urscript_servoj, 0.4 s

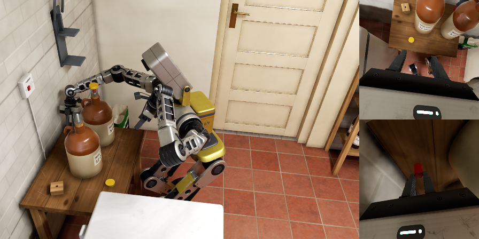R joints 85 60 -101 60 -66 65 -63, 535 -432 691, 19 29 -94, -83 55 0, 21. L joints 120 39 -60 132 113 -95 68, 272 71 1021, 43 -29 -85, -56 -83 0, 62. Torso joints 222. Base. Camera 638 1208 1984, -35 -70 -62, -91 41 5
servoj([1.4784, 1.0434, -1.7557, 1.0436, -1.1534, 1.1403, -1.0997]) # right
rq_move(206) # right
servoj([2.1029, 0.6804, -1.0394, 2.3043, 1.9687, -1.6554, 1.1921]) # left
rq_move(110) # left
set_torso([0.222])
set_base([0.000, 0.000, 0.0000])

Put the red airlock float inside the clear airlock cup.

servoj([1.6932, 1.0418, -1.7724, 1.1307, -1.1884, 1.2988, -0.9512]) # right
rq_move(217) # right
servoj([2.1041, 0.6803, -1.0384, 2.3026, 1.9702, -1.6565, 1.1913]) # left
set_base([0.000, 0.000, -0.0003])
